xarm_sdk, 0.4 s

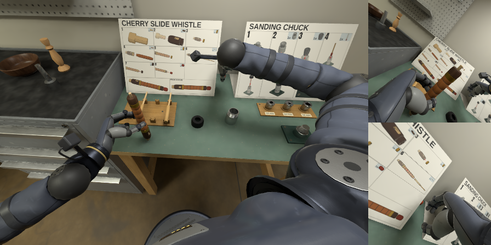R 523 -416 979, 14 -25 -96, 75 -60 27, 31, tips 15 24 124, 23 70 125, 6 69 125, -10 40 66, -21 39 59. L 440 -39 977, 12 -96 -25, -99 -12 -1, 20, tips 15 -29 124, 23 -64 125, 7 -65 125, -10 -43 56, -22 -42 51. Base. Camera 118 -34 1337, 55 -28 -79, -45 -89 0
right.set_servo_cartesian([522.8, -416.5, 979.5, 164.3, 5.7, 49.5])
right.set_gripper_position(274)
right.move_thumb(15.1, 23.7, 123.9)
right.move_index(23.3, 69.7, 125.2)
right.move_middle(6.2, 69.4, 125.1)
right.move_ring(-9.5, 39.8, 66.1)
right.move_little(-21.0, 39.2, 59.1)
left.set_servo_cartesian([439.9, -38.5, 977.3, -176.8, -75.4, -86.4])
left.set_gripper_position(179)
left.move_thumb(14.6, -29.3, 123.9)
left.move_index(23.0, -64.4, 125.3)
left.move_middle(6.9, -64.5, 125.1)
left.move_ring(-9.9, -43.1, 56.2)
left.move_little(-21.8, -41.6, 51.2)
base.move(0.0, 0.0, 0.0)

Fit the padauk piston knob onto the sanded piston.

right.set_servo_cartesian([527.6, -420.9, 975.9, 164.4, 5.8, 49.8])
right.move_thumb(15.5, 23.4, 124.0)
right.move_index(23.3, 69.6, 125.3)
right.move_middle(6.2, 69.3, 124.6)
right.move_little(-21.2, 39.2, 58.7)
left.set_servo_cartesian([439.7, -38.3, 977.3, -176.8, -75.4, -86.4])
left.set_gripper_position(46)
left.move_thumb(15.8, -38.2, 121.5)
left.move_index(23.2, -61.3, 123.7)
left.move_middle(6.2, -58.8, 123.3)
left.move_ring(-10.0, -43.3, 56.1)
left.move_little(-21.1, -40.8, 51.9)
